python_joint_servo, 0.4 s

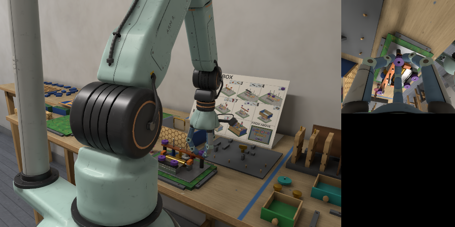R joints -10 29 120 -1 28 -165, 415 77 77, -1 0 -100, -100 7 1, 19, tips 0 -16 146, 15 9 146, -17 9 146. Torso joints 322. Base. Camera -289 -337 466, 75 59 -30, 62 -78 1
arm.servo_j([-0.179, 0.500, 2.086, -0.014, 0.494, -2.878])
arm.gripper.move(0.019)
arm.move_thumb(0.000, -0.016, 0.146)
arm.move_index(0.015, 0.009, 0.146)
arm.move_middle(-0.017, 0.009, 0.146)
torso.move(0.322)
base.move(0.000, 0.000, 0.000)

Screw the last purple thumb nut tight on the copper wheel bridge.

arm.servo_j([-0.182, 0.497, 2.091, -0.013, 0.489, -2.575])
arm.gripper.move(0.004)
arm.move_thumb(0.000, -0.004, 0.140)
arm.move_index(-0.001, 0.000, 0.137)
arm.move_middle(-0.001, 0.000, 0.137)
